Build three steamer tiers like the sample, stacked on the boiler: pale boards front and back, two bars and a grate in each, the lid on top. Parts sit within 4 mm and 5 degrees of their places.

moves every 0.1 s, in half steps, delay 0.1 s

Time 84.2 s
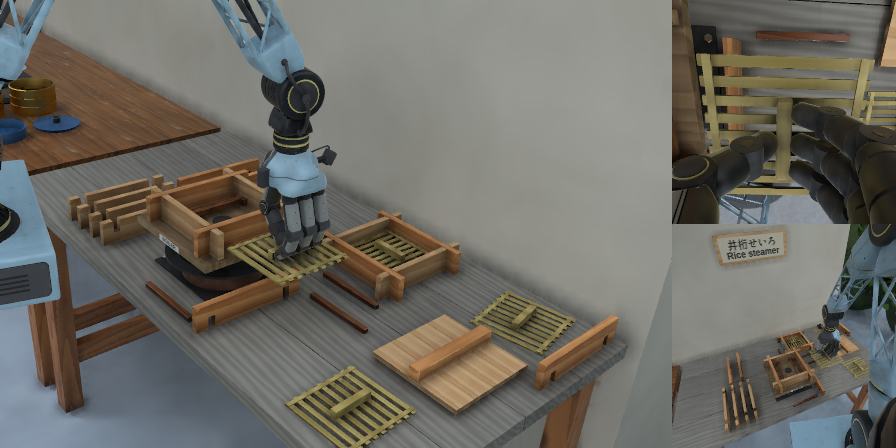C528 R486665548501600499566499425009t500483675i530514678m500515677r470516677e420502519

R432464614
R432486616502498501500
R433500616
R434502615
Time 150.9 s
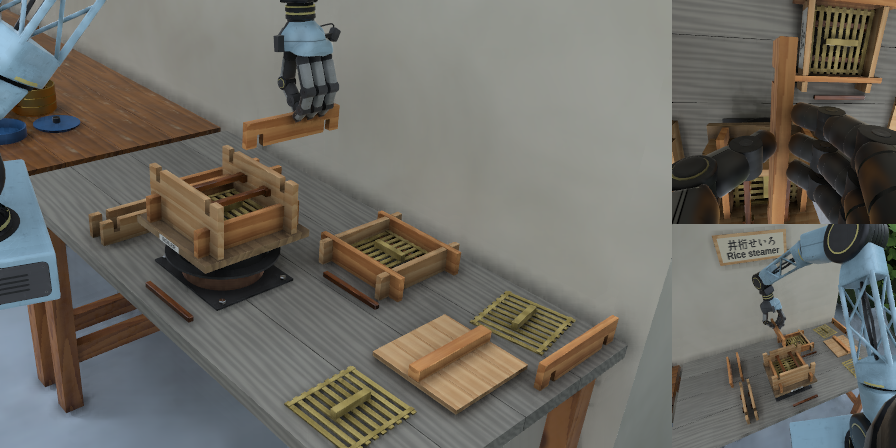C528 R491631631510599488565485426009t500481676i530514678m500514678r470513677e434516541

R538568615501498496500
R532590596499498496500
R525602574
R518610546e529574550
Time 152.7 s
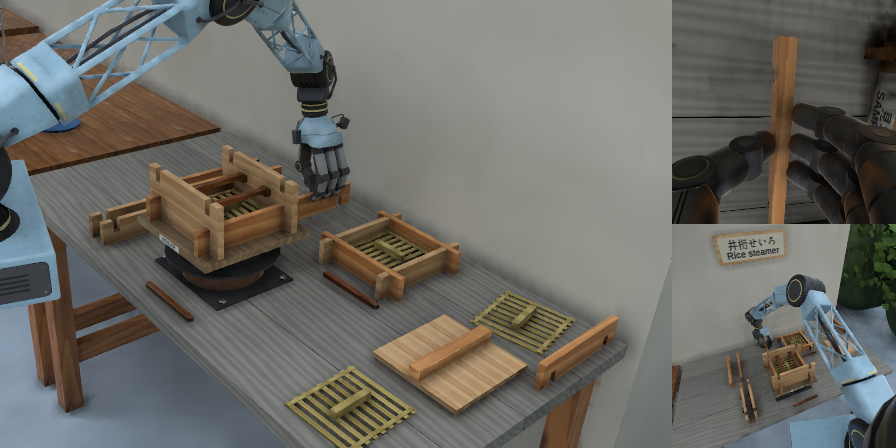C528 R500690657512599488566483427009t500481676i530514678m500514678r470513677e452561576

R499506497
R497510497
R497512497
R496510499
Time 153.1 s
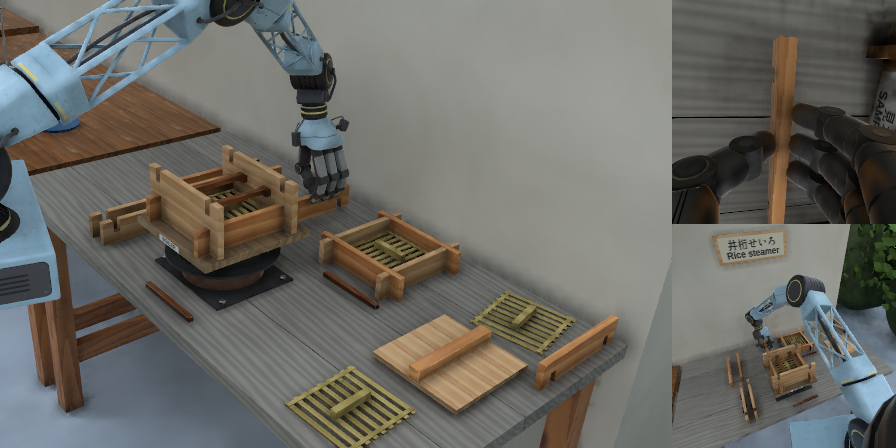C528 R500691657512599488566483427009t500481676i530514678m500514678r470513677e453561576

R496510499
R498510499
R501512498
R501512498
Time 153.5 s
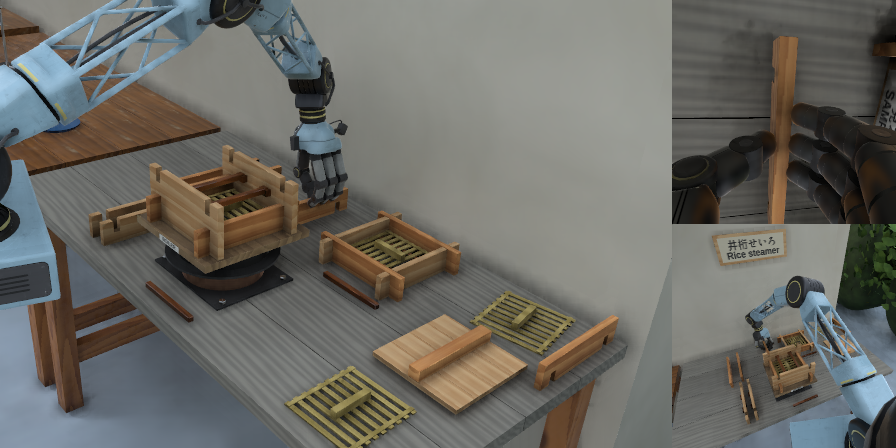C528 R499693657512599488566483427009t500481676i530514678m500514678r470513677e453562576

R500510500
R500510500
R500510500
R500512500
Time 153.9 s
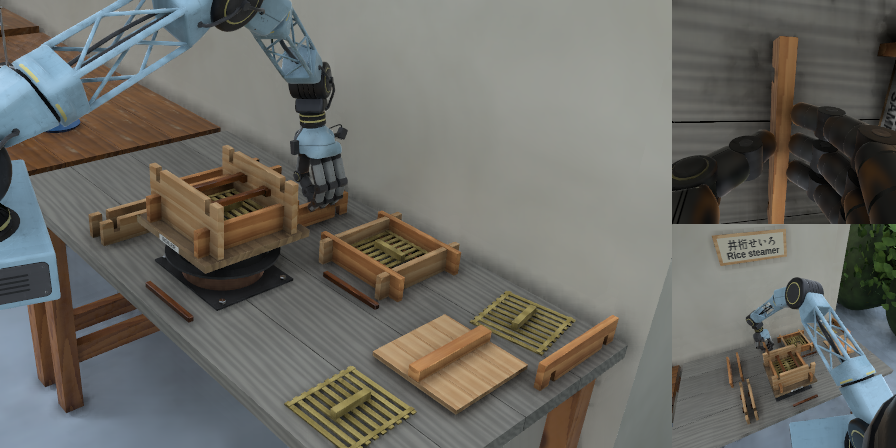C528 R499696656512599488566483427009t500481676i530514678m500514678r470513677e453563577

R498510499
R500498500
hold
hold
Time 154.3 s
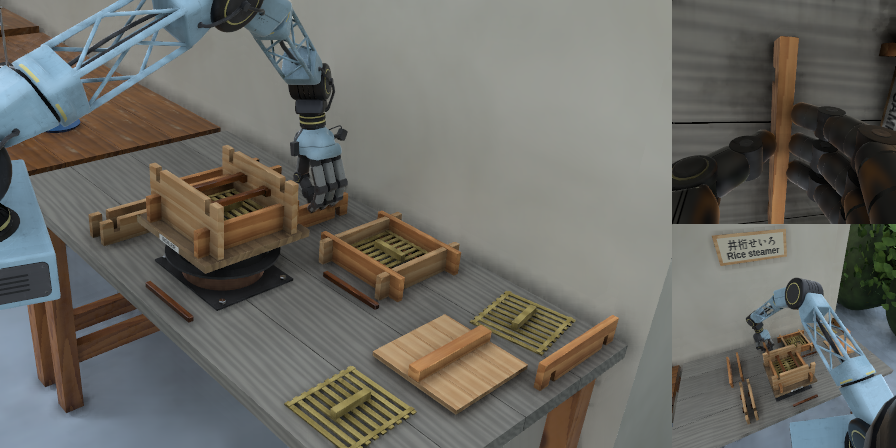C528 R499697656512599488566483427009t500482676i530514678m500514678r470513677e453564577

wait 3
R499500497t500510497i500495499m500494498r500494498
Rt500504499i500498499m500498499r500498499
Rt500499500i500501500m500501500r500501500
R500500500
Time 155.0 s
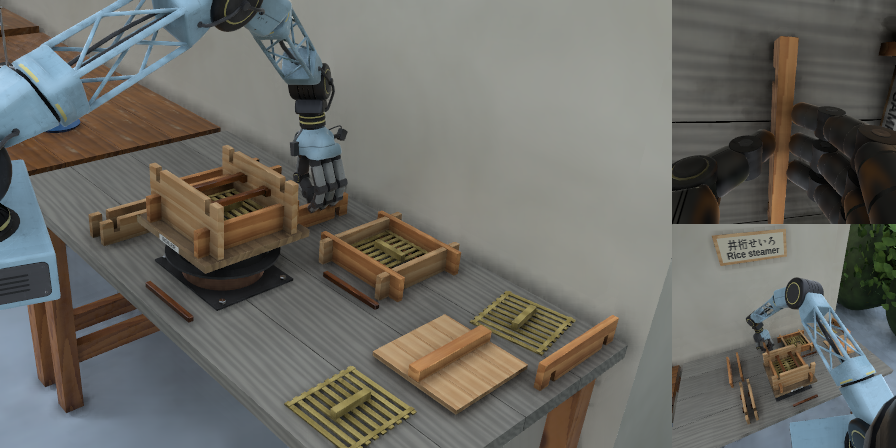C528 R499697656512599488566483427010t500481676i530515678m500515678r470514677e453563577

Rt500499500i500501500m500501500r500501500
Rm500501500
Rt500497500i500503500m500503500r500503500
Rt500493500i500507500m500508500r500507500
hold
Rt500496500i500505500r500506501
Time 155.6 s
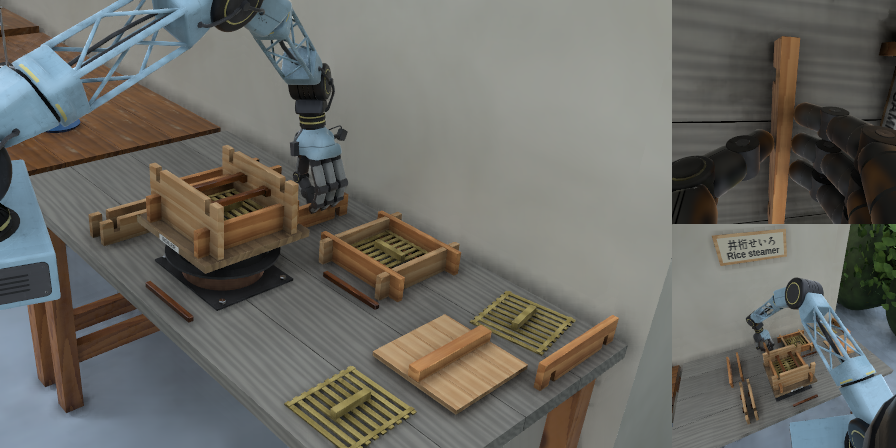C528 R499697656512599488566483427017t500477676i530518678m500518678r470518678e453564577

Rt500499500
hold
Rr500501500
R506492506
R513482511501500503500
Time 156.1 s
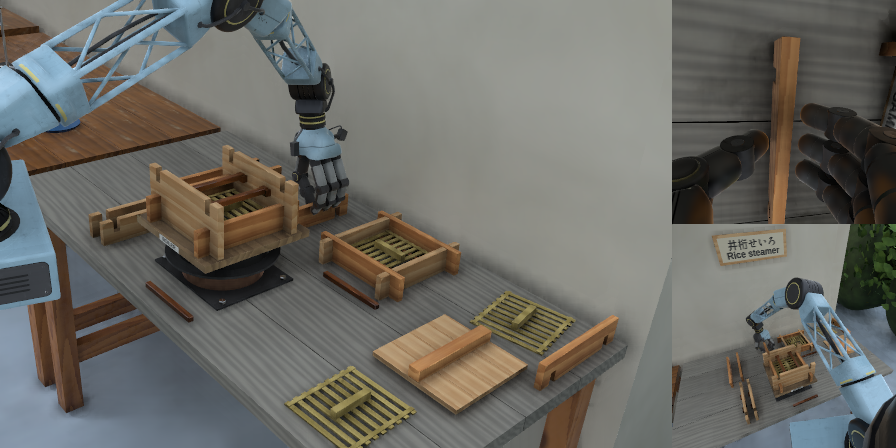C528 R499697656512599488566483427026t500474676i530523678m500524678r470523678e453564577

R524464521504500506500
R532450528506500506500
R526452524
R512468513501500503500
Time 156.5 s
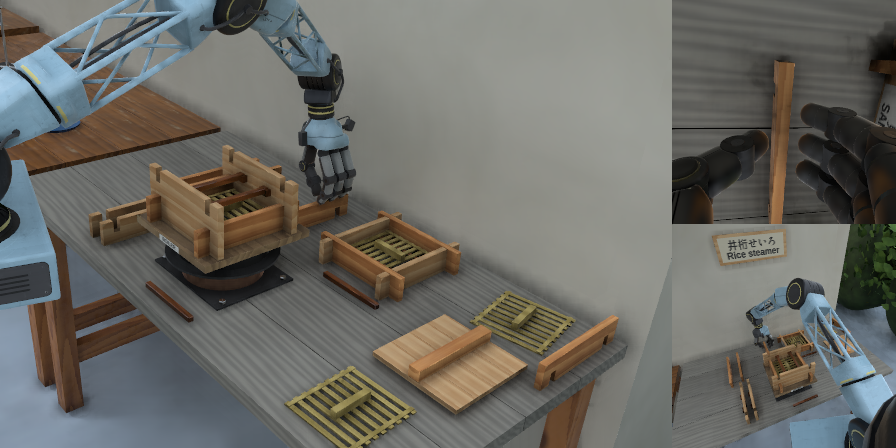C528 R504690660509599491566487426026t500474676i530523678m500524678r470524678e454565576

hold
R502494501
hold
hold
